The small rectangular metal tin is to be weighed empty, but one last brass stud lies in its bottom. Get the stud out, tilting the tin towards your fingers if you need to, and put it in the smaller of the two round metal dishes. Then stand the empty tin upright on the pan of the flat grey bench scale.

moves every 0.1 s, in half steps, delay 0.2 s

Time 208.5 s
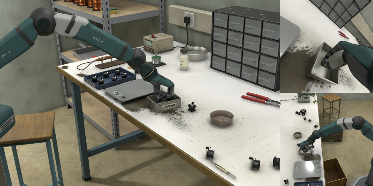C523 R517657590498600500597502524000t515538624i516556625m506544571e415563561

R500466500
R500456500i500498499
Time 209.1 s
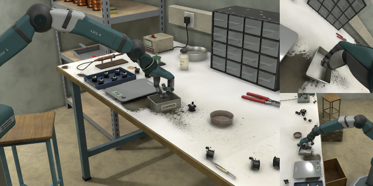C523 R517648590498600499597502524000t515538624i516556625m506544571e412559560

hold
hold
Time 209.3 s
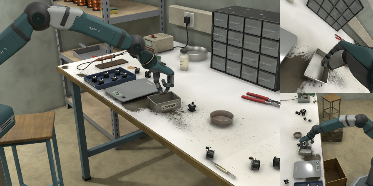C523 R517644590498600500597502524000t515538624i516556625m506544571e411557560

hold
R513496490501502497500
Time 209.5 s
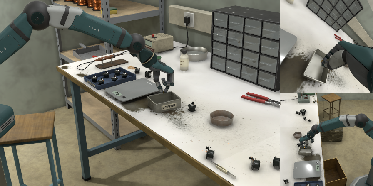C523 R517643590498600499597502524000t515538624i516556625m506544571e411557560

R529490477501504493500
R551484461503508486500
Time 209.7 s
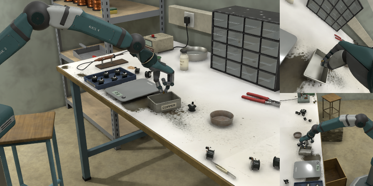C523 R517643590498600500597502524000t515538624i516556625m506544571e411557560

R567480449505510481500
R577482441505512476500
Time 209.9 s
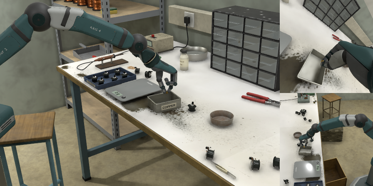C523 R521642587502600500598498522000t515538624i516556625m506544571e412558559

R582488437505512476500
R585496435502510475500
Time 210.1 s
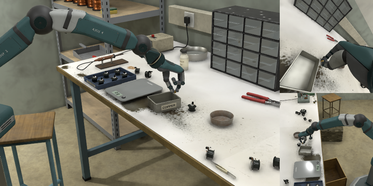C523 R530640581509600502598490518000t515538624i516556625m506544571e414560557

R585504435502510475500
R585510435502510475500
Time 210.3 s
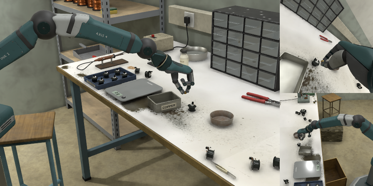C523 R539638574518598503597482513000t515538624i516556625m506544571e417564555

R583516436502510475500
R576522439502510475500
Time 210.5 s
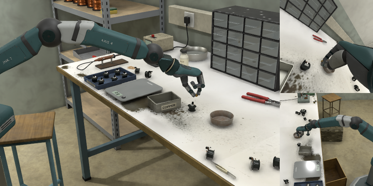C523 R549639567527596503596473509000t515538624i516556625m506544571e421570552

R568526447501508478500
R554522457499506483500
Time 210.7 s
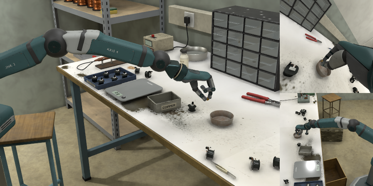C523 R558641561535594502594465506000t515538624i516556625m506544571e426579550

R538516471499504487500
R523510482501502491500
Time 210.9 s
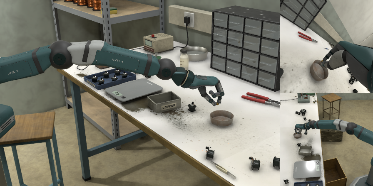C523 R565644555541591501591459503000t515538624i516556625m506544571e429589548

R511506491
R505504496
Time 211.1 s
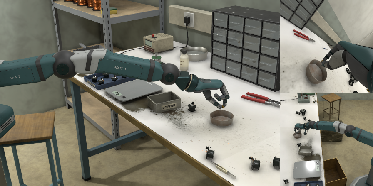C523 R568645553545590501590455502000t515538624i516556625m506544571e431597546

R502502499499500498500
hold
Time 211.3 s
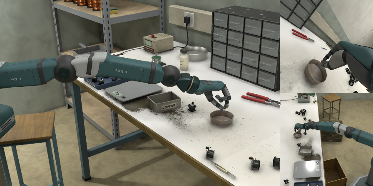C523 R569645552545589501589455502000t515538624i516556625m506544571e432601546

hold
R504510498501500497500
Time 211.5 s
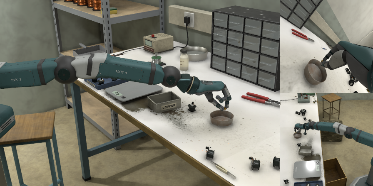C523 R569646552546589501589454502000t515538624i516556625m506544571e432601546

R506524498500500496500
R506534498500500496500
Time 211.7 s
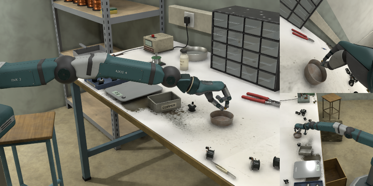C523 R569646552546589501589454502000t515538624i516556625m506544571e432601546

R504536498
R502530499
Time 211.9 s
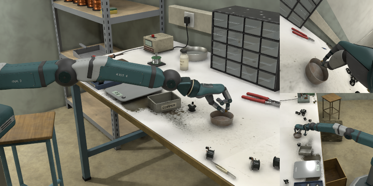C523 R570649552548588501588452502000t515538624i516556625m506544571e432604546

R500522500
R500514500499500498500
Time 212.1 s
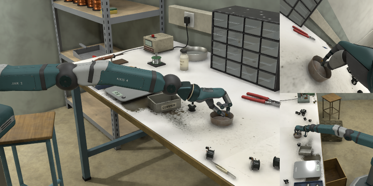C523 R571653551548588501588452501000t515538624i516556625m506544571e433608546

R500510500
hold
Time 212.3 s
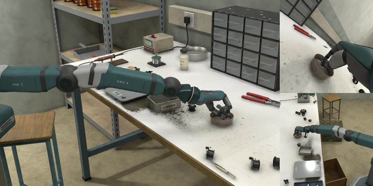C523 R571655551548587501587452501000t515538624i516556625m506544571e433610546

hold
hold
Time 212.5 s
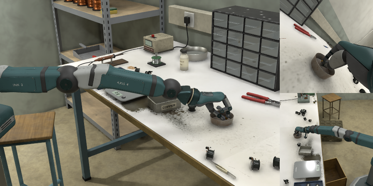C523 R571656551549587500587451502000t515538624i516556625m506544571e433610546

Ri500499500
Rt500501500i500499500
Rt500498500i500502500
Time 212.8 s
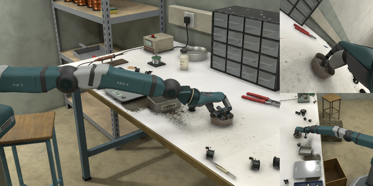C523 R571656551549587500587451502000t515538624i516556625m506544571e433610546

Rt500495500i500504500
Rt500496500
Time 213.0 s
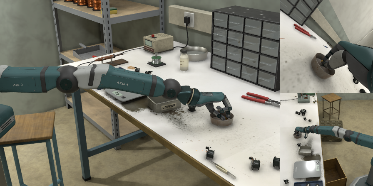C523 R571656551549587500587451502000t515538624i516556625m506544571e433610546

Rt500497500m500500501
Rt500497500
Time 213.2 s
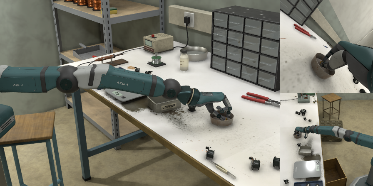C523 R571656551549587500587451502001t515535624i516559625m506544571e433610546

hold
R500492500
R500480500
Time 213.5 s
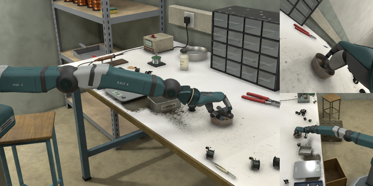C523 R571656551549587500587451502003t515534624i516560625m506544571e433610546

R496466500m500500501
R489454500m500500502
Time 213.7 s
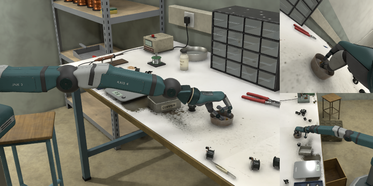C523 R571654551549587500587451502005t515532624i516560625m506544571e433610546

R482450499i499501500
R471454499
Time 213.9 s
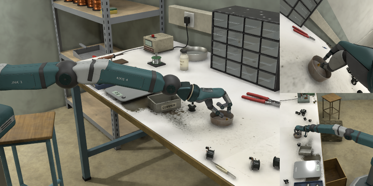C523 R570650551549587500587451502005t515532624i516560625m506544572e432606546

R467464499m500500501
R473476498
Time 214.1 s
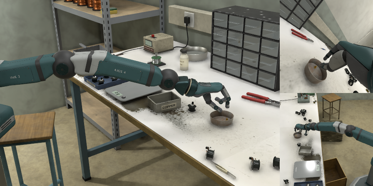C523 R568645551549587500587451502005t515532624i516561625m506544573e431597546

R485488500501500502500
hold
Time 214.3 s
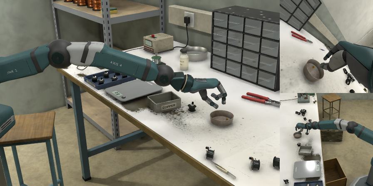C523 R564641551549587500587451502006t515532624i515561625m506544574e429587546

hold
hold
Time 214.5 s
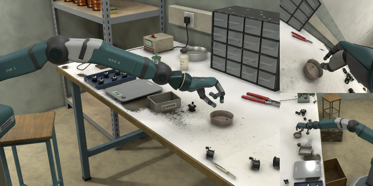C523 R563641551549587501587451501006t515532624i515561625m506544574e428584546

R483494507499498503500t500496500i500504500
R465488519501498506500
